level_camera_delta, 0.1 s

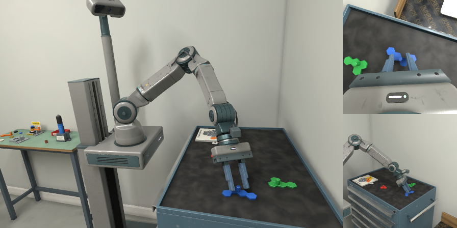R 172 383 519, 8 83 -55, -99 0 -14, 33. Base. Camera 410, -2 27 96, 100 7 0

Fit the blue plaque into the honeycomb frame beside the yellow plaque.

R500502501500500500489 B500500500
